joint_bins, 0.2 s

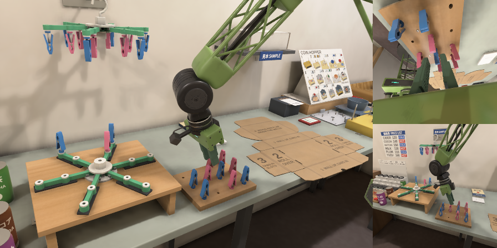R joints -6 35 109 -15 56 -22, 727 19 88, -29 -24 -93, 62 -78 1, 25. Torso joints 553. Base. Camera 751 712 497, 8 -92 -40, -99 -11 7

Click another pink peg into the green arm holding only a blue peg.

128 128 129 128 126 128 61 128 128 128 128
